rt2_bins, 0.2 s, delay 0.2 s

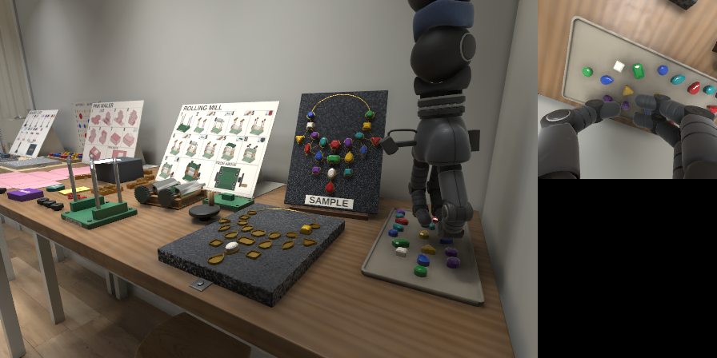R -167 -872 46, -8 -7 -99, 72 -69 -1, 18, tips 0 -21 159, 15 20 160, -15 20 160. Base. Camera -388 -424 228, 84 -50 -23, -51 -86 -1

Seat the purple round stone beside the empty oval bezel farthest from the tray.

0 125 125 126 127 129 131 224 128 128 128 128 128 128 128 128 128 128 128 128
